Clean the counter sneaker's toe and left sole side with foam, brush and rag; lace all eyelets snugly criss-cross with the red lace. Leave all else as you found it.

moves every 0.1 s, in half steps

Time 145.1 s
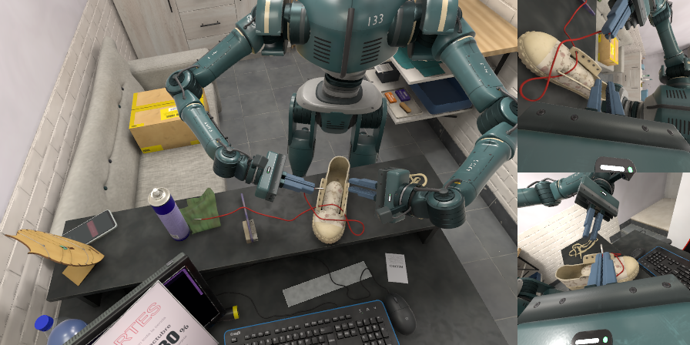C552 R517661362593528478474510404001e431641442 L539662365436545562508423564010e627638386

R445554509506508491500 L467518516440512515500
R477570509 L467516513440512515500
R497570507e508524502 L466520511440514515500
R503552505 L465526505444512514500e508498502
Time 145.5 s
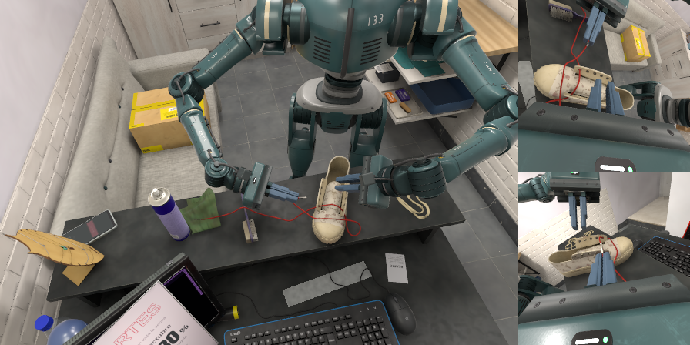C552 R508675364594524475471515406001e431647447 L531666369434564540524467591010e631638387

R501530502 L465534495461508510500e494506499
R500514500 L469542480482504505500e476516497
R502508506 L475546478
R508512519 L479538488500500500500
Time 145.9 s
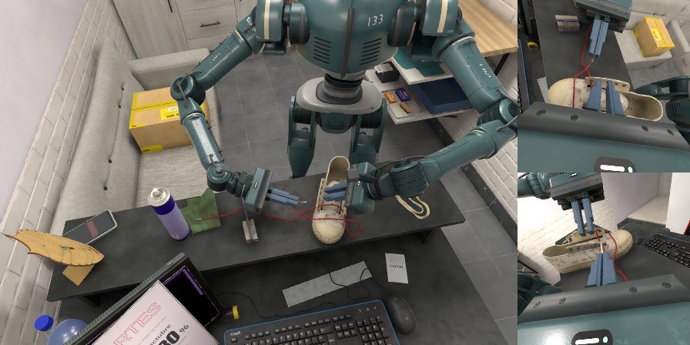C552 R508680364594524475471515406001e431648447 L524675366432567531529485594010e627640387

R511514526 L485524496
R513514525
R513508515 L500502500
R513504505
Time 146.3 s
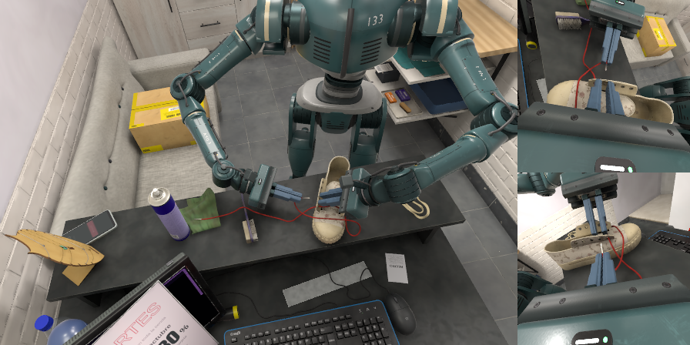C552 R511683369594524475471515406001e430649450 L522678365432567531529485595010e625642387

R509500499
hold
hold
hold
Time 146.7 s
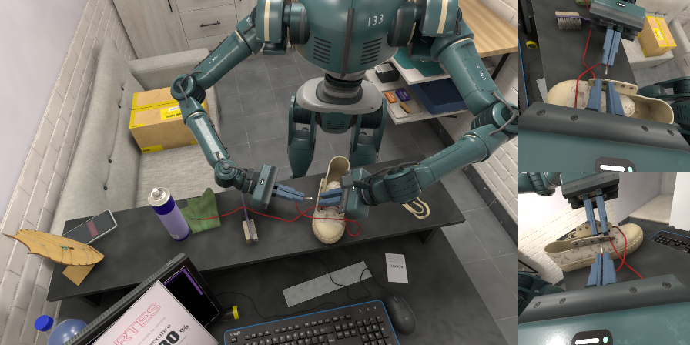C552 R512683369594524474471515406001e431650449 L522678365432567531529485595010e625642387

hold
hold
hold
hold
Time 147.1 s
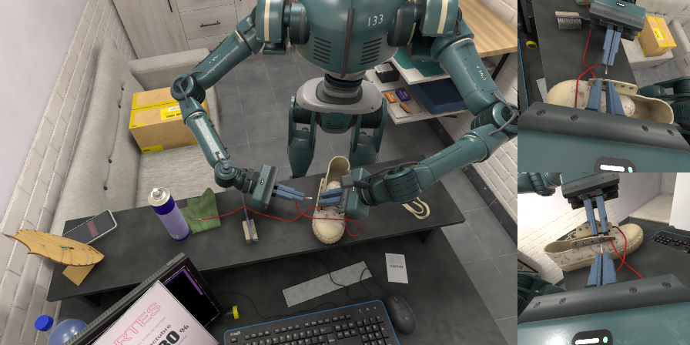C552 R512683369594524475471515406001e431650449 L522678365432567531529485595010e625642387

hold
hold
hold
hold
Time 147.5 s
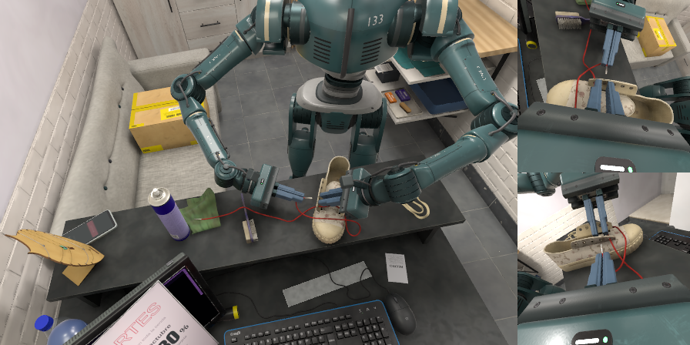C552 R512683369594524475471515406001e431650449 L522678365432567531529485595010e625642387

R504506499 L501502502
R510510498 L499504503
R515506497
R514498495
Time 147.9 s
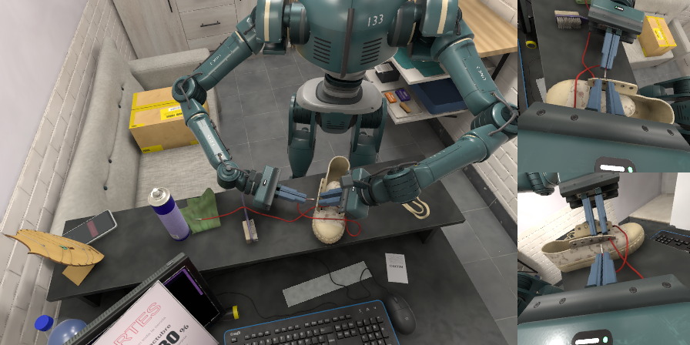C552 R514684369594524475471515406001e432651448 L522678366432567531529485595010e625642387

R512494496 L501500502
R508496497
R506498498
hold
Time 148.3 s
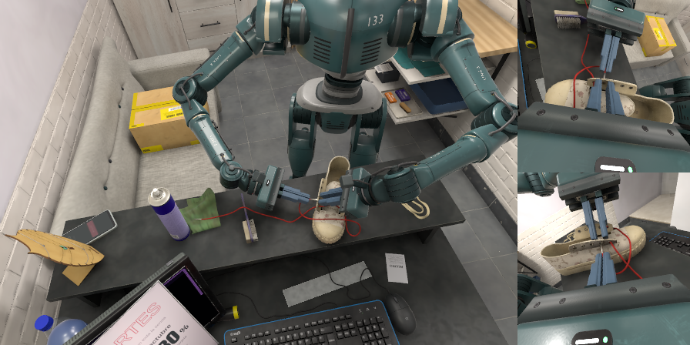C552 R516683368594524475471515406001e432651447 L523678366432567531529485595010e625642387

R506498498
R508496497
R512496496
R512496496
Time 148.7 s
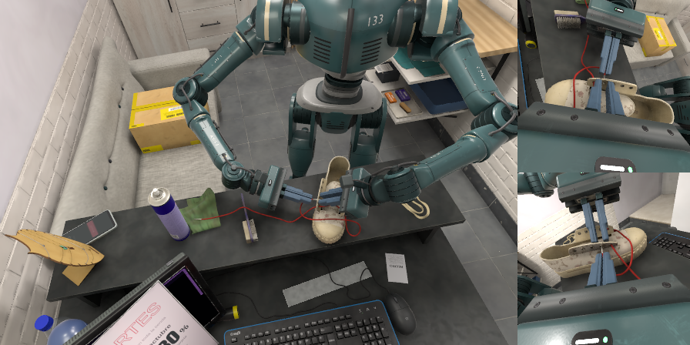C552 R518682367594524475471515406001e433651446 L523678366432567531529485595010e625642387

R514494495
R515494494
R514494495
R509496496
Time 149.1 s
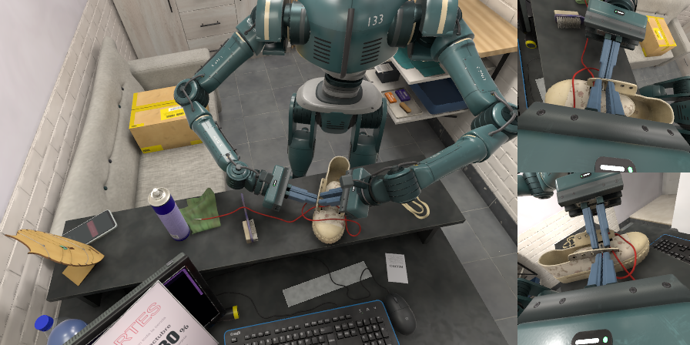C552 R521681366594524475471515406001e434651445 L523678366432567531529485595010e625642387

hold
hold
L500500500500500500490
hold
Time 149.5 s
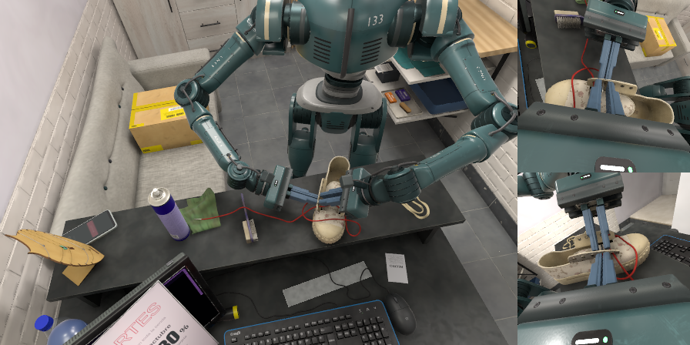C552 R521681366594524475471515406001e434651444 L523678366432567531529485595010e625642387

hold
hold
hold
hold
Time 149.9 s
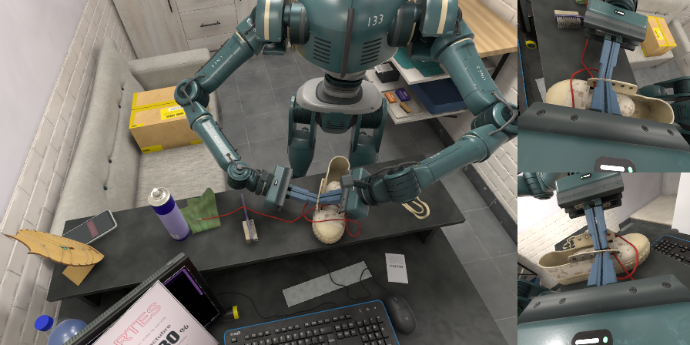C552 R521681366594524475471515406001e434651444 L523678366432567531529485595002e625642387

R500500500500500500513
hold
hold
hold
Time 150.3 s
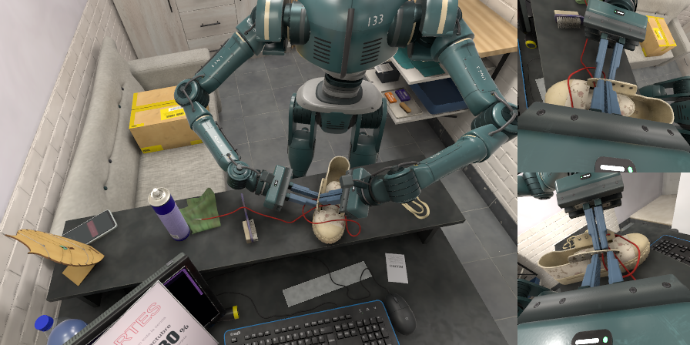C552 R521681366594524475471515406014e434651444 L523678366432567531529485595002e625642387

hold
hold
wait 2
R497490502
R487474506
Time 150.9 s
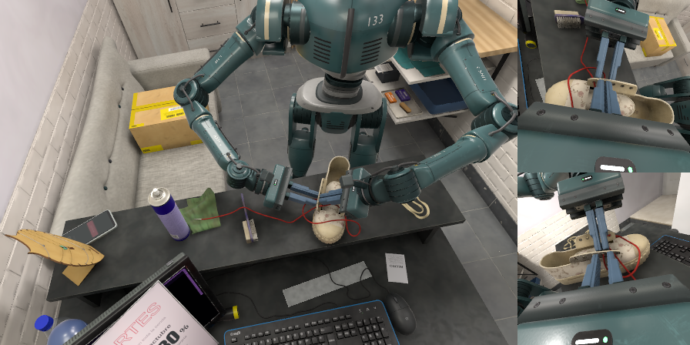C552 R521679366594524475471515406014e434650444 L523678366432567531529485595002e625642387

R493464515
R511464526
R525472526
R528486519
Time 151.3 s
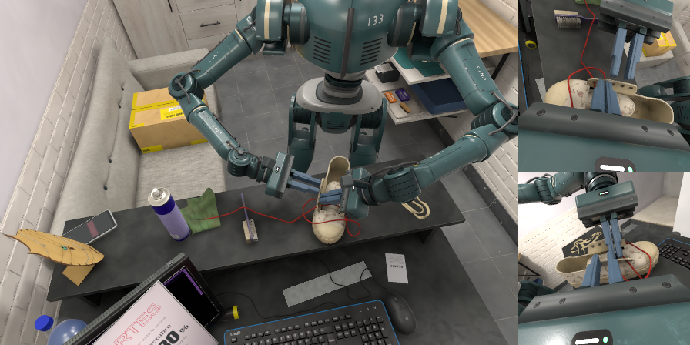C552 R523673371594524475471515406014e430646447 L523678366432567531529485595002e625642387

R521498510
R511504502
R504506499
R500506500
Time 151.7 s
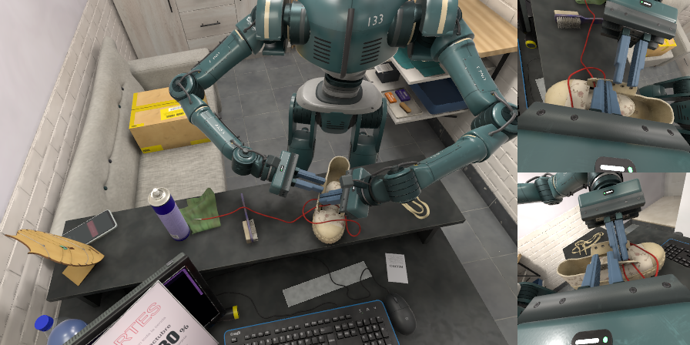C552 R526673372594524475471515406014e431647446 L523678366432567531529485595002e625642387

R501506502 L503498498
L511496495
L517492493
L522486492
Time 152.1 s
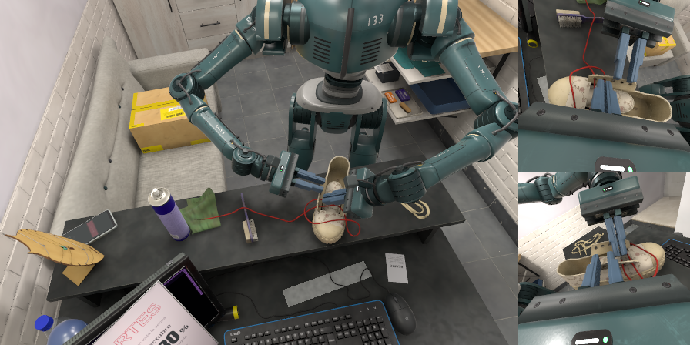C552 R525673372594524474471515406014e431647446 L525677365432567531529485595002e627641387

L518470495
L509450499499500498500
L500432500495498496500
L494420502489496491500
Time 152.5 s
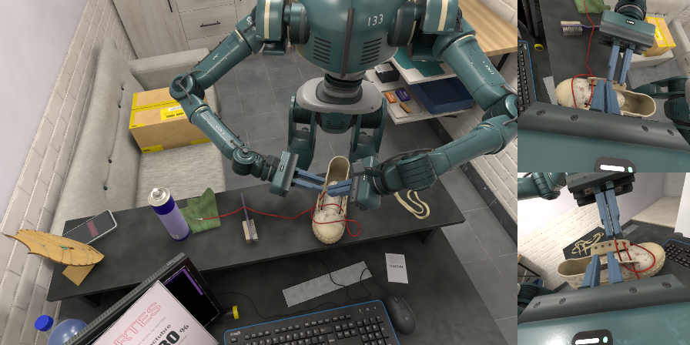C552 R525673372594523474471515406014e431647446 L527665364434569528528488595002e629636386

L494410502483494485500
L492404503477492484500
L491402501477492484500
L491400501477492484500
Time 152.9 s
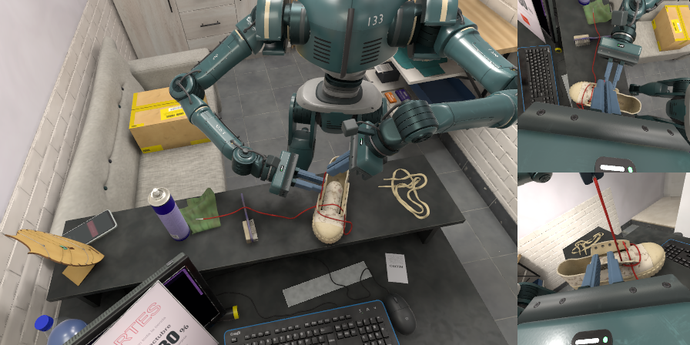C552 R526673372594523474471515406014e431647446 L525645365441580512521501598002e627621384

L491400501476492483500
L493400500476492483500
L493402500477492484500e467412506
L493406500477494484500
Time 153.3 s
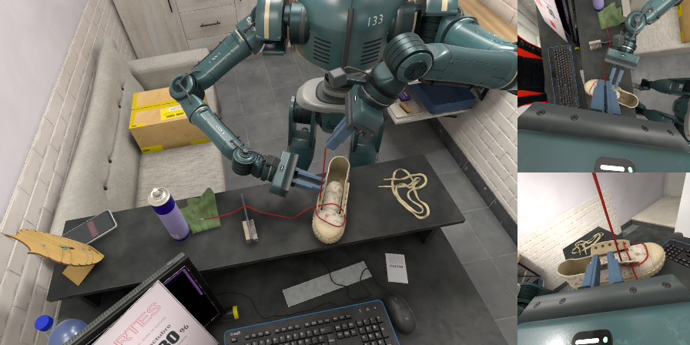C552 R526673372594523474471515406014e431647446 L524626365450587496517514598002e621603383

L496420501481494486500
L496440501486494490500
L497466499491498494500
hold
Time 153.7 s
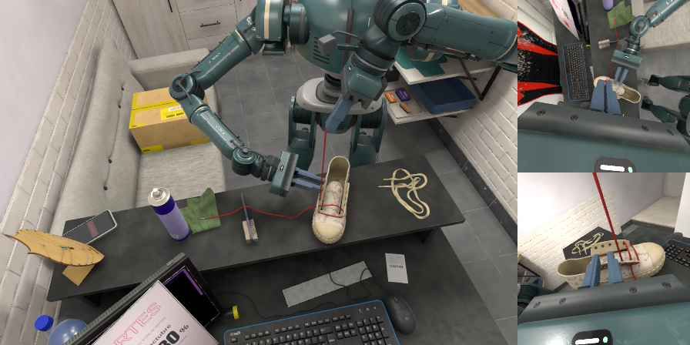C552 R525673372594523474471515406014e431647446 L523613366458589484515524596002e616592386

L502496499
hold
hold
hold
R499490498 L503514491512494504500
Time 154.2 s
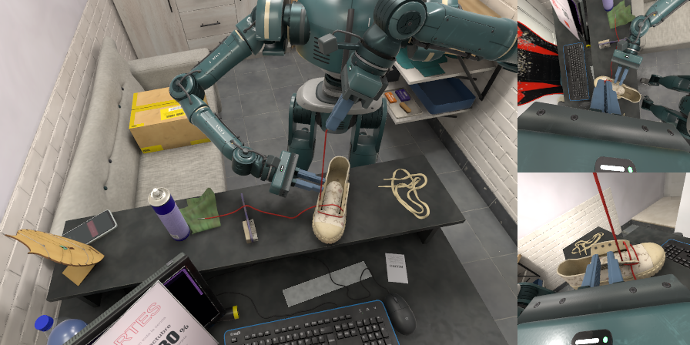C552 R526673372594523474471515406014e431647446 L523613366458589484515524596002e616592386

R494472495498500501530 L506530481525490507500
R493450486493500497500 L509538474532488507500
R494438480488500496500 L509540474533488506500
R494432477485500496500e497482492 L507540475533486506500
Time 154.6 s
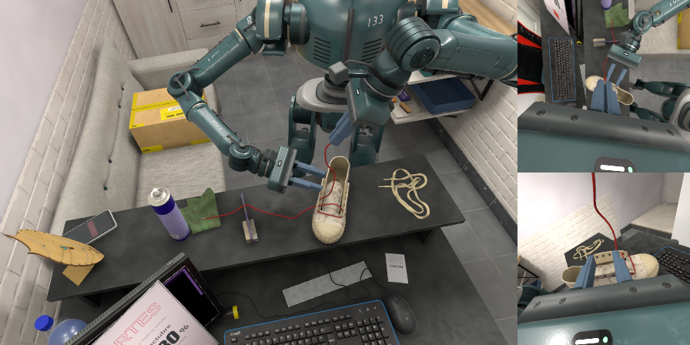C552 R524664369594521473471511405036e430644446 L524620361454589499506504600002e616599384

R494434477485502493500e499482491 L509540474533486509500
R496450481489502495500e500488493 L509540474532488507500
R496466488493500497500 L509538474532488507500
R498482494496500498500 L507538475532486507500
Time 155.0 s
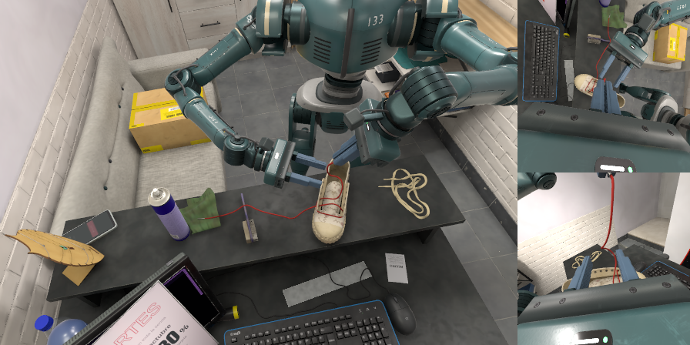C552 R523653366594516471470504405044e430641444 L526628355449584516497479598002e616607382

L507536475532486507500
L507536475533488509500
L507536475533488509500
L507536478533488506500
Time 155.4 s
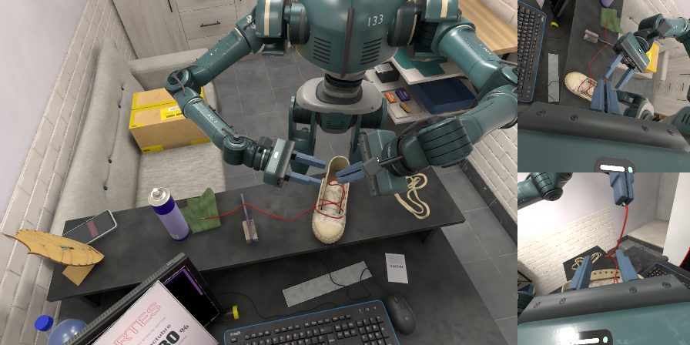C552 R523652365594515471470503405044e430641444 L528635350442576530491458590002e614615381

L507534483533488506500
L506532488532486507500
L508530494532486507500
L509528499532486507500
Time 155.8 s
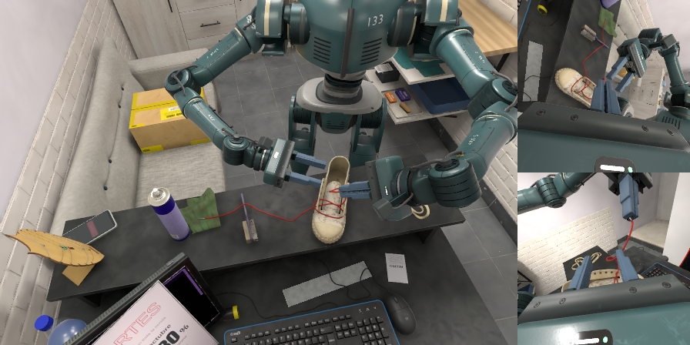C552 R523652365594515471470503405044e430641444 L529643347435563543485434574002e613622381

L508528504532488507500
L508526512532488507500
L508522519533486509500
L509522523535486508500
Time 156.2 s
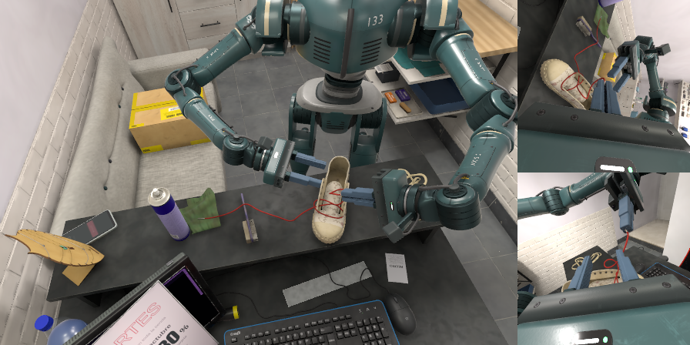C552 R523652365594515471470503405044e430642444 L531648349428550549483419557002e616630382

L509522528535488508500
L507520531532488507500
L507518534532488507500
L508518536533488509500
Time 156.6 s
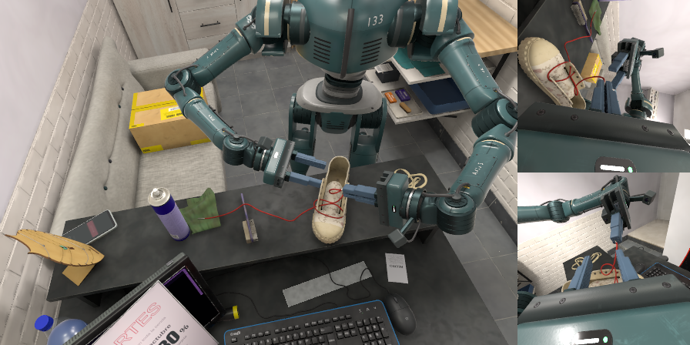C552 R523652365594515471470503405044e430642444 L533653356420531552483406530002e624639386

L510520535533488509500
L509518530531488506500
R503500501 L507516524525490505500
R518498495497500499500 L503510515515494504500
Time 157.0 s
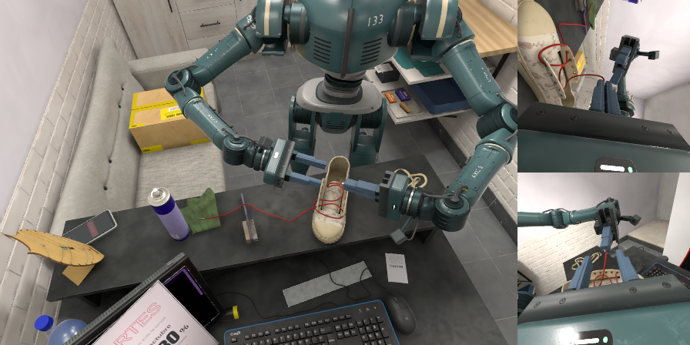C552 R523652365594515471470503405044e430642444 L535656362415515550486401507002e632647391

R534498489496500498500
R537498487496500498500
R532498490496500498500
R518498495
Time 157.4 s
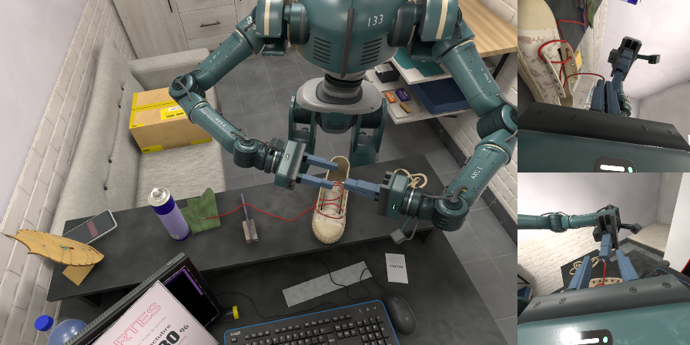C552 R530652363595513471470501405044e433643440 L535657363414513549487401504002e633648392

hold
hold
hold
hold
